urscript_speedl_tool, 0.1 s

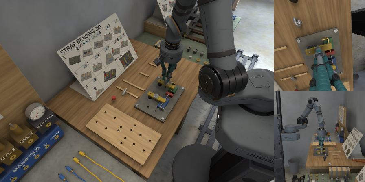R 141 648 613, 0 100 -1, 100 0 -10, 13. Base. Camera 741, -1 77 63, 100 2 0

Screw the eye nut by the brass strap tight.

speedl(in_tool([0.004, -0.010, 0.000, 0.01, 0.00, 0.99]), a=5)
rq_move(255)
set_base([0.000, 0.000, 0.00])
